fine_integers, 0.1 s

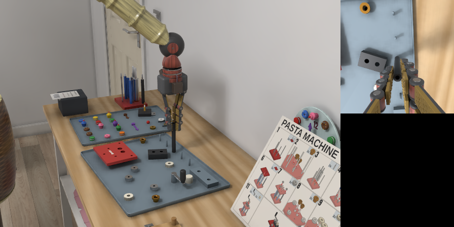R 655 -356 111, 1 0 -100, 98 -18 1, 13. Base. Camera -209 -1566 745, 54 76 -37, 81 -58 -1
65495,-35577,11138,24090,20096,57,1263,0,0,0

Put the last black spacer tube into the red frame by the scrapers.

65516,-35431,13703,24081,20087,63,891,13,2,0
